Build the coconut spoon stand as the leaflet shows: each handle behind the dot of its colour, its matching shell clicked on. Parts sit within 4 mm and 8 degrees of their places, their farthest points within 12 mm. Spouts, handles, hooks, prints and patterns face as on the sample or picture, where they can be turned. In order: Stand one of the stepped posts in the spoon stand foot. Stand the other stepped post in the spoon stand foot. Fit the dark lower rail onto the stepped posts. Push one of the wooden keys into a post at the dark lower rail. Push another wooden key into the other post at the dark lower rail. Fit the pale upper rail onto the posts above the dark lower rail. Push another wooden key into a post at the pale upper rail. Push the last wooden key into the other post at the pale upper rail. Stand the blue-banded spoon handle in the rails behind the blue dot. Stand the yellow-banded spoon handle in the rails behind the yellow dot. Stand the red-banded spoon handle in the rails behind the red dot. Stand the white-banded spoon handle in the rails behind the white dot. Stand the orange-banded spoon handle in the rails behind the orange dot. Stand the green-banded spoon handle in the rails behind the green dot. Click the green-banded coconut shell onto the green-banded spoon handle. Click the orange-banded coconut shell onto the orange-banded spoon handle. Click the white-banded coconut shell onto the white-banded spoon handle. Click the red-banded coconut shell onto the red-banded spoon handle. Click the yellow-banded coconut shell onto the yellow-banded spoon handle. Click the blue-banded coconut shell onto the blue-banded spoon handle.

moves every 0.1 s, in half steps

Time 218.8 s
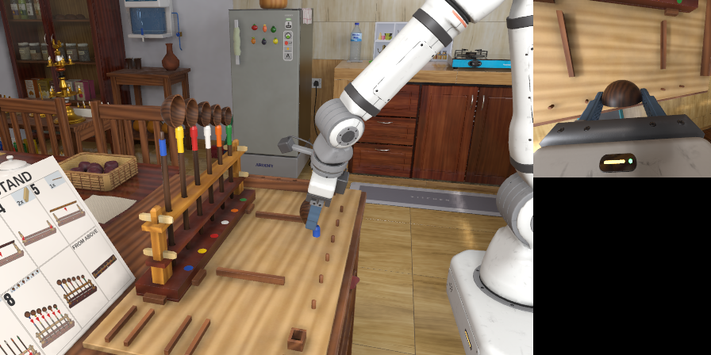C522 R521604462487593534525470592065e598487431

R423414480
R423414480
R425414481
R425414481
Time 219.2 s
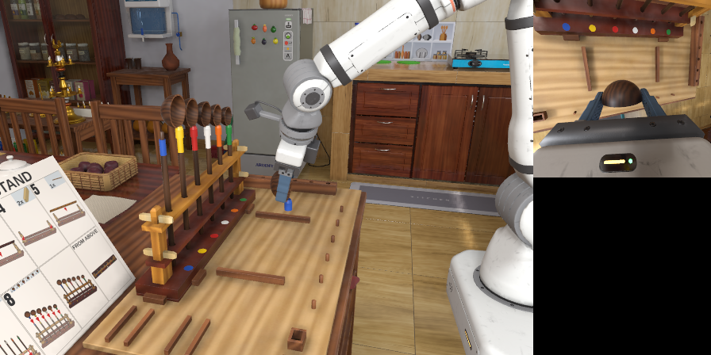C522 R505587458487593534525470592065e596488430

R425414481500500503500
R425414481
R423414483
R422414481501500501500
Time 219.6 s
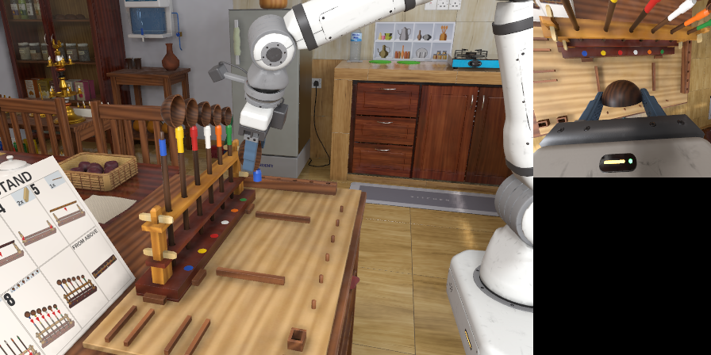C522 R490569454486593534525470592065e589489429

R422416481
R420418482
R419420484500498503500
R413424486
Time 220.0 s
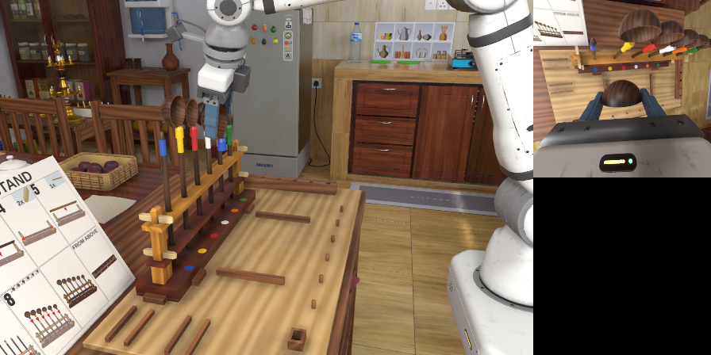C522 R474553450485593534525470592065e577494428

R410430489
R406442493501500501500
R405458499
R426480504
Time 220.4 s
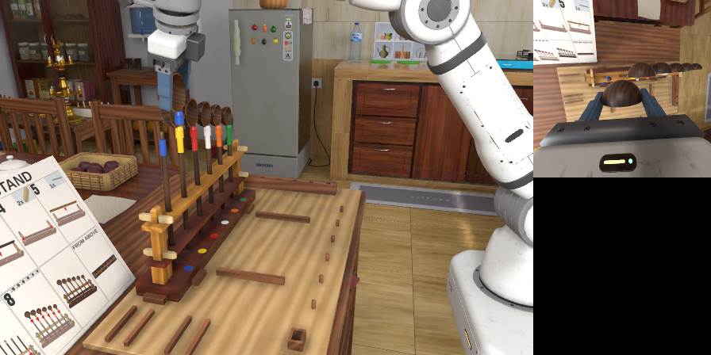C522 R455541448484593534524470592065e556506428

R450498507
R477502507
R491500502
R500500500501502501500
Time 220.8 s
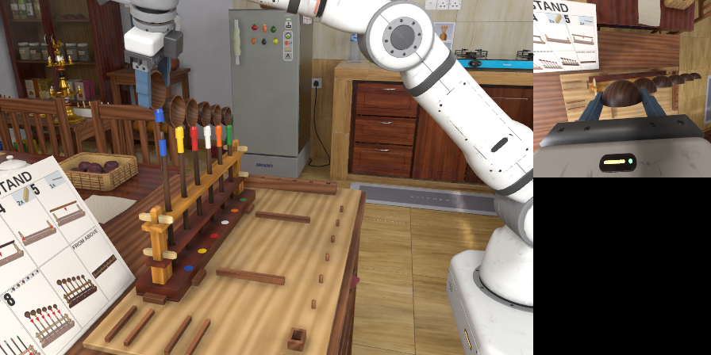C522 R448541449484592535524470592065e548513428

hold
hold
hold
R501512501501500501500
